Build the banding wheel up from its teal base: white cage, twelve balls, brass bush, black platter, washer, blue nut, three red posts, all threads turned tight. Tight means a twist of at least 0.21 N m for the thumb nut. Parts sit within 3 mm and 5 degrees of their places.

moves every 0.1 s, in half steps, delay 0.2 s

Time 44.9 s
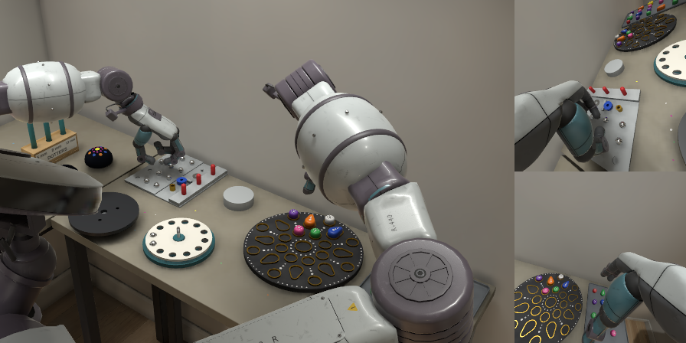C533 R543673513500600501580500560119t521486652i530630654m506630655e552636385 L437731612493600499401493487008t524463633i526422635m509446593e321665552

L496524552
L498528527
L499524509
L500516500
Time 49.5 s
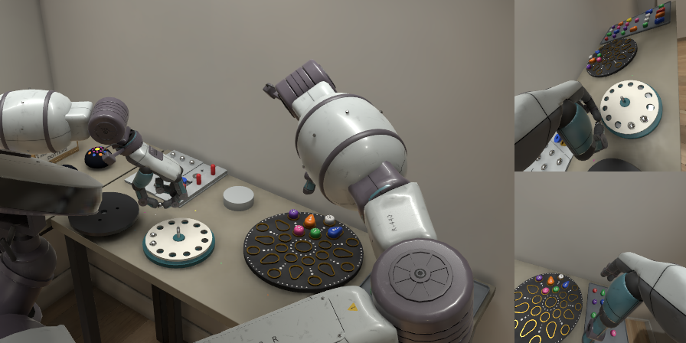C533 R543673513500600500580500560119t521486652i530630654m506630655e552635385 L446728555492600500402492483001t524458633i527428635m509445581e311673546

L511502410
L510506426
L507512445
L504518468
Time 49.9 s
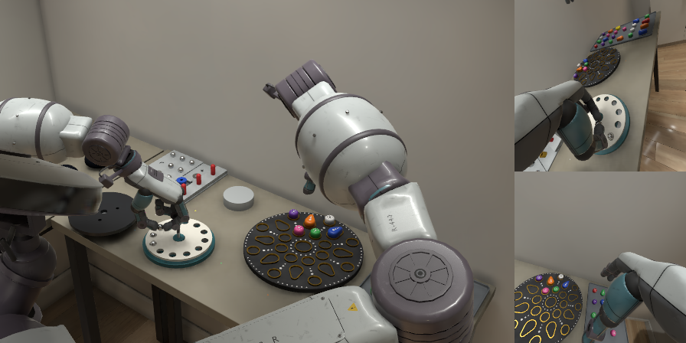C533 R543673513500600500580500560119t521486652i530630654m506630655e552635385 L448728536492600500402492483001t524458633i527428635m509445581e313670548

L501520487
L499512498
L500504500
hold
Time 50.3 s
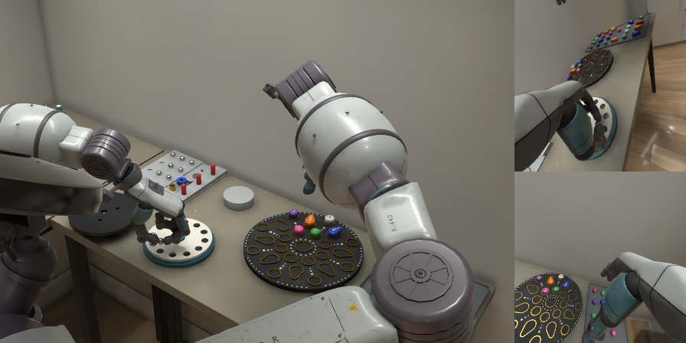C533 R543673513500600500580500560119t521486652i530630654m506630655e552635385 L449732528492600499402492484001t524458633i527428635m509445581e316668549

hold
L500508500
L498518501
L498522501498502501500
L498520501
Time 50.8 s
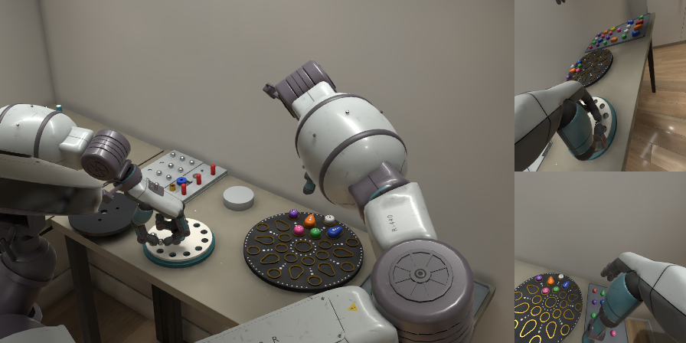C533 R543673513500600500580500560119t521486652i530630654m506630655e552635385 L449732528492600499402492484001t524458633i527428635m509445581e316668549

L500514500
L500508500t500498499
L500504500t500499500i500501500
Lt500501500i500499500
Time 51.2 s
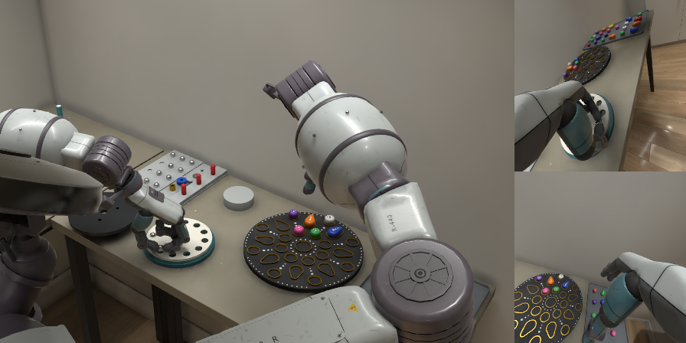C533 R543673513500600500580500560119t521486652i530630654m506630655e552636385 L449737528492600498402492485001t524458633i527428635m509445581e316669549

hold
Lt500501500i500499500
Lt500503500i499496500m500501504
Lt500504500i499495500m500501507
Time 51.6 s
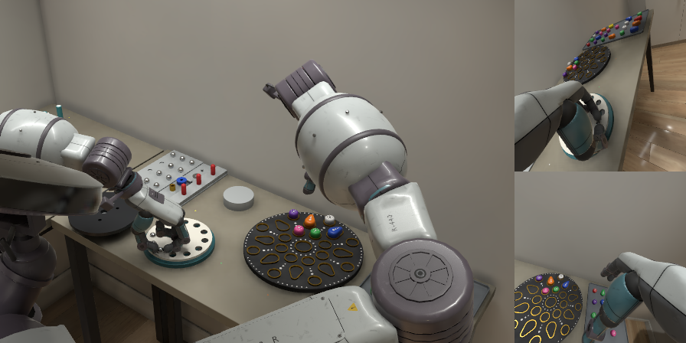C533 R543673513500600500580500560119t521486652i530630654m506630655e552635385 L449738528492600498402492485002t524458633i527427635m509445581e316669549

Lm500500507
Lm500500507
Li500499500m500500505
Lm500500504
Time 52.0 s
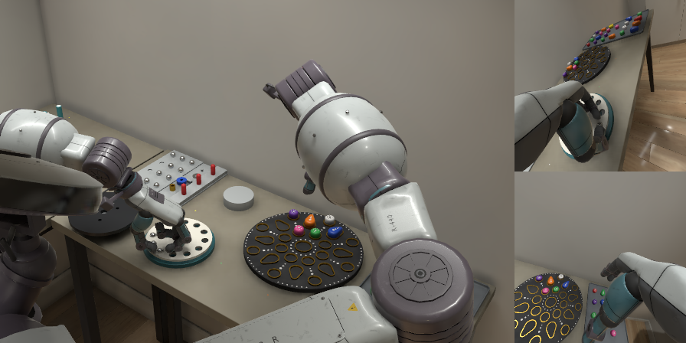C533 R543673513500600500580500560119t521486652i530630654m506630655e552635385 L449737528492600498402492485007t524462633i526422635m509446587e316669549

L503500501
L505500502
L507500501m500500501
L506500499
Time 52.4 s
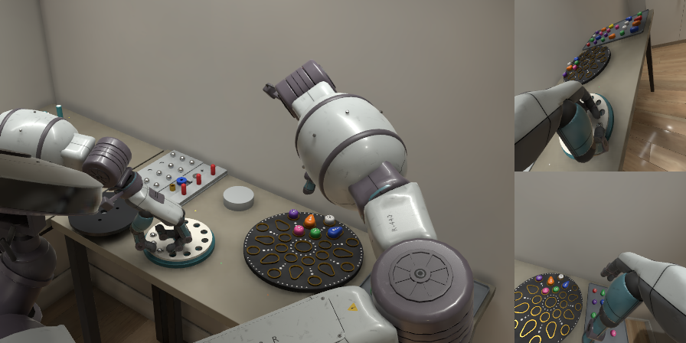C533 R543673513500600500580500560119t521486652i530630654m506630655e552636385 L449737528492600498402492485009t524462633i526421635m509445592e316669550

L504500500
L503500501
hold
L500498500
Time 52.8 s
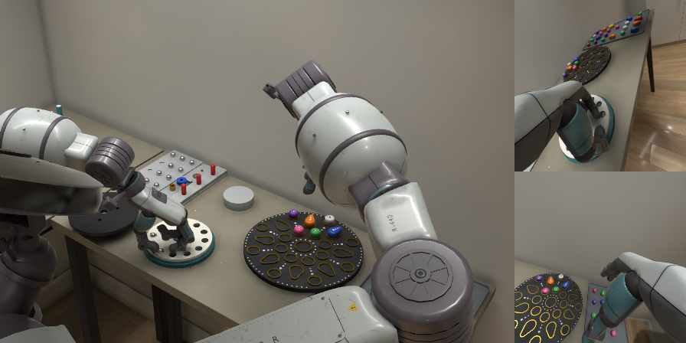C533 R543673513500600500580500560119t521486652i530630654m506630655e552635385 L450737528492600498402492485009t524463633i526421635m509445593e318667550

L500488500
L500474504
L494464522
L487462547
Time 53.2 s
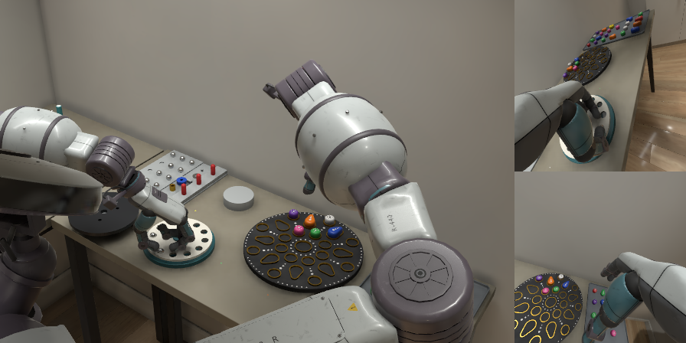C533 R543673513500600500580500560119t521486652i530630654m506630655e552636385 L451737528492600498402492485009t524463633i526421635m509445593e318667550

L480476574
L473494594
L471504604
L472504606
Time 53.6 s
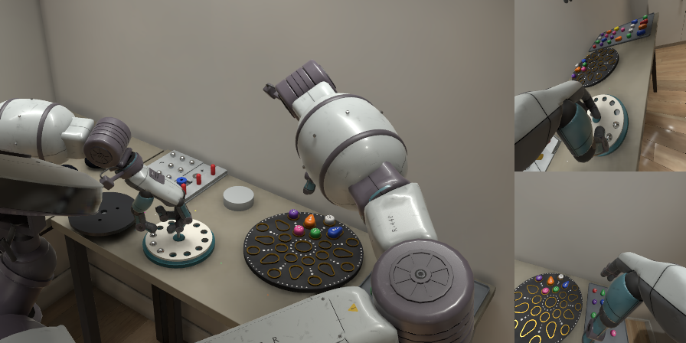C533 R543673513500600501580500560119t521486652i530630654m506630655e552636385 L448729538492600498402492485009t524462633i526421635m509445593e313671548

L473502605
L473502605
L471502604
L471502604
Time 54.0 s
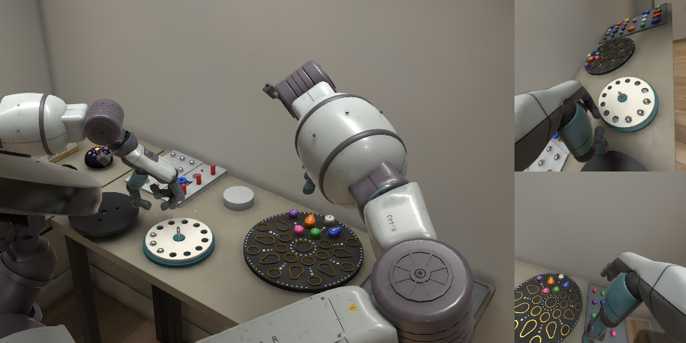C533 R543673513500600501580500560119t521486652i530630654m506630655e552636385 L442730560492600498401492485009t524462633i526421635m509445593e308677544

L473502605
L473502603
L474504596
L476506586
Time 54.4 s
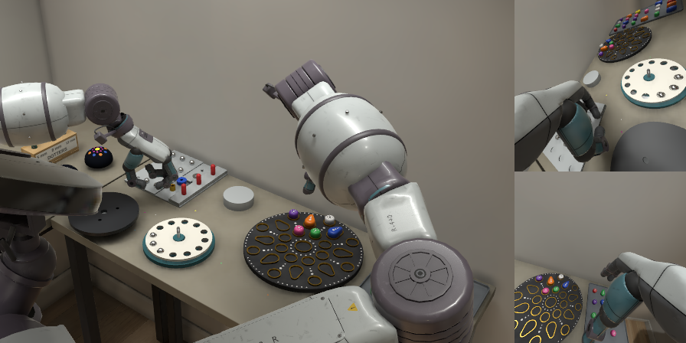C533 R543673513500600501580500560119t521486652i530630654m506630655e552636385 L435731583492600497401492485009t524462633i526421635m509445593e308677544

L484514568
L487526547
L493528525
L499522507
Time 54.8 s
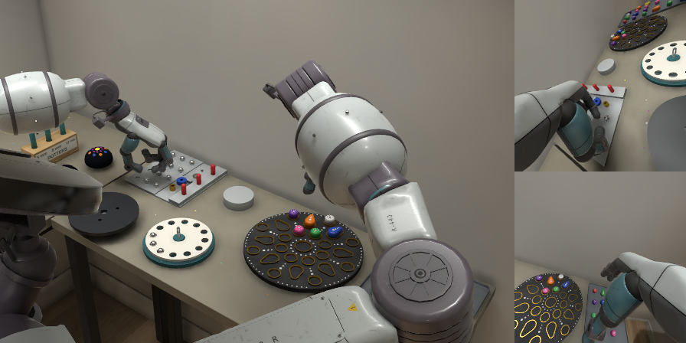C533 R543673513500600501580500560119t521486652i530630654m506630655e552635385 L430732602492600497402491485009t524462633i526421635m509445593e311673546

L500512500
L499504498502500499500
hold
hold
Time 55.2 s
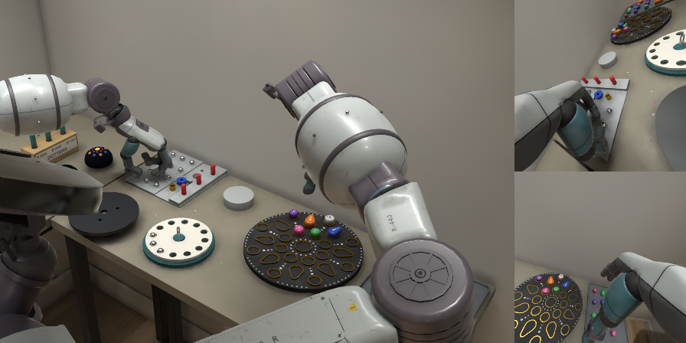C533 R543673513500600500580500560119t521486652i530630654m506630655e552636385 L429737605492600498402491485009t524462633i526421635m509445593e312672547

L501508497
L501516493502498499500
L501522493
L502520495
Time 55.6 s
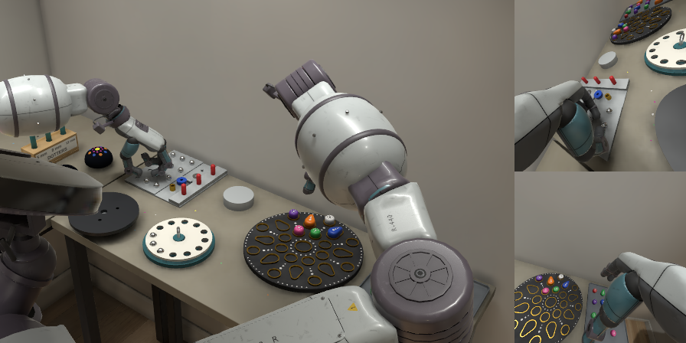C533 R543673513500600500580500560119t521486652i530630654m506630655e552635385 L429737605492600498401492485009t524462633i526421635m509445593e312673547

L501514497
L502510499
L500506500
hold
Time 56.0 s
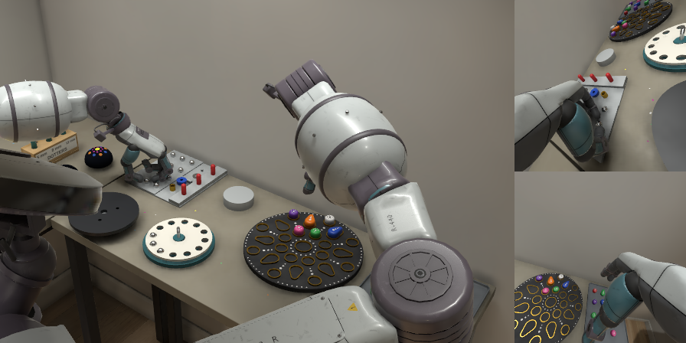C533 R543673513500600500580500560119t521486652i530630654m506630655e552635385 L429742604492600499402492484009t524462633i526421635m509445593e311673546

Lt500498500i500501501
Lt500495500i500504501
hold
Lt500496500i500505500
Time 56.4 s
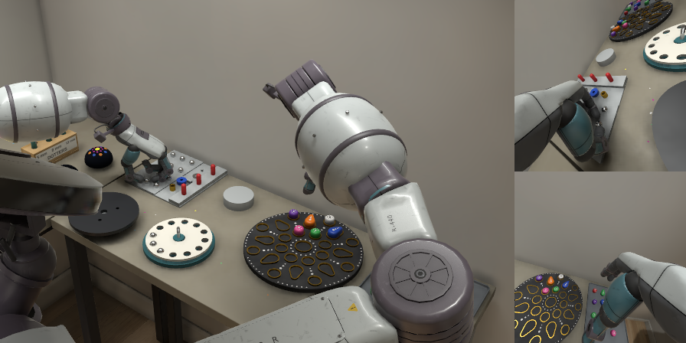C533 R543673513500600501580500560119t521486652i530630654m506630655e552635385 L430742604493600499402493484007t524462633i526422635m509445593e311673546

Lt500501500i500500499
Lt500499499i500501499m500500497
Li500501499m500501496
L500500500t500497499i500502500
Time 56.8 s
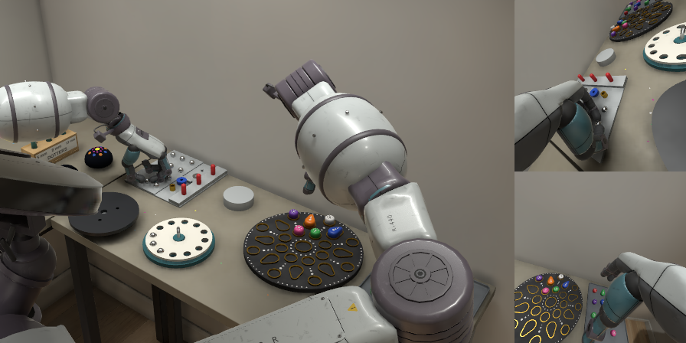C533 R543673513500600500580500560119t521486652i530630654m506630655e552636385 L429742604493600499402493484002t524459633i527426634m509445593e311674546

L499498498i500502500m500500496
L500494500i500502500m500500496
L500486500i501503499m500500496
L500476500t501497499m500500496
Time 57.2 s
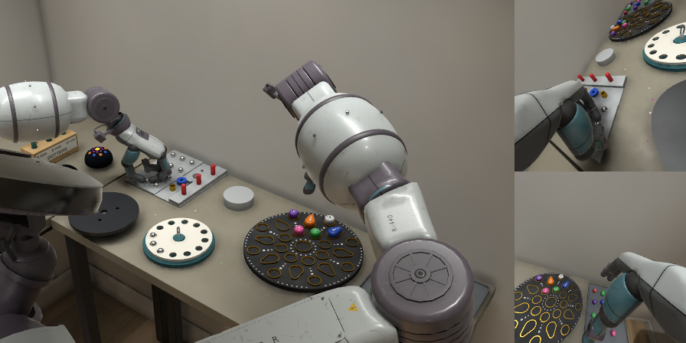C533 R543673513500600500580500560119t521486652i530630654m506630655e552636385 L429742604492600499402492484001t524458633i527427635m509446588e311674546

L501468497m500500496
L503450488i500503499
L509438470m500499497
L519456437
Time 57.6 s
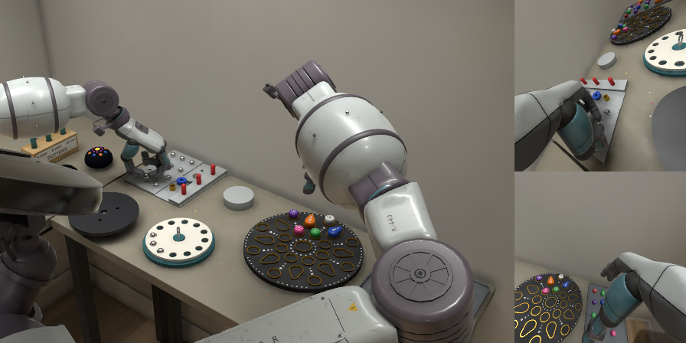C533 R543673513500600500580500560119t521486652i530630654m506630655e552635385 L430736603492600499402492484001t524458633i527427635m509446583e311674546

L528480408e487508495
L531496395
L530502393
L530500393
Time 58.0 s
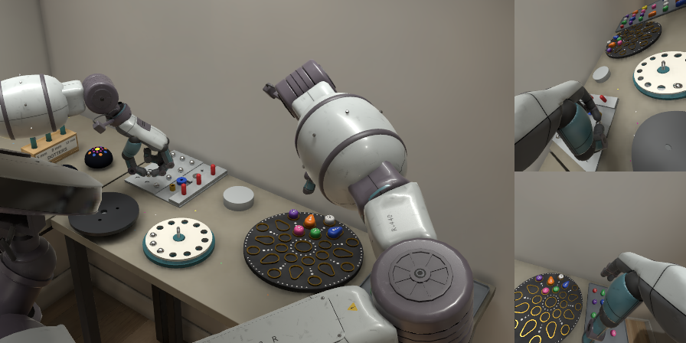C533 R543673513500600500580500560119t521486652i530630654m506630655e552635385 L434728588492600500402492484001t524457633i527427635m509445580e309676545

L531502395
L531502400
L528502409
L522506425
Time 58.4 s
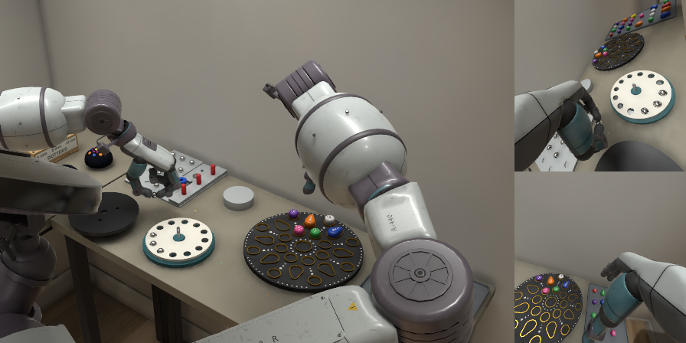C533 R543673513500600500580500560119t521486652i530630654m506630655e552635385 L441728565492600500402492484001t524457633i527427635m509445580e308676544

L516512445
L508518468
L503520488
L501514497
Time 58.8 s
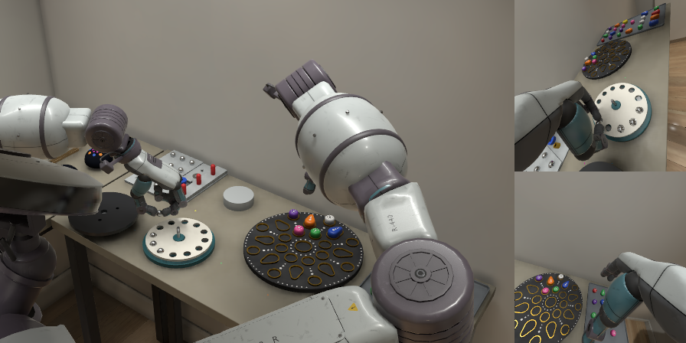C533 R543673513500600500580500560119t521486652i530630654m506630655e552635385 L446730550492600500402492484001t524457633i527427635m509445580e310674546

hold
hold
hold
L498508501
L496516502
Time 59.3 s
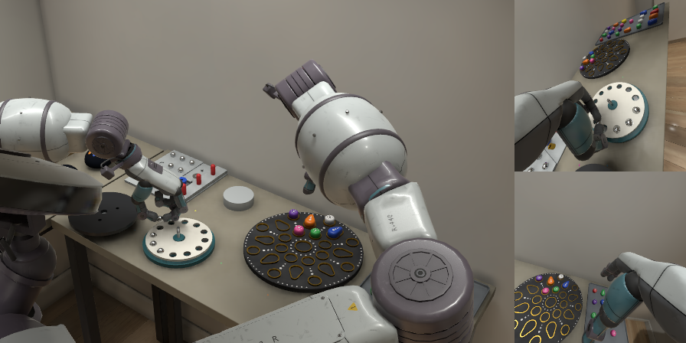C533 R543673513500600500580500560119t521486652i530630654m506630655e552635385 L446732550492600499402492484001t524457633i527427635m509445580e310674546

L496520502498502501500
L498520501
L500514500
L500508500t500498500
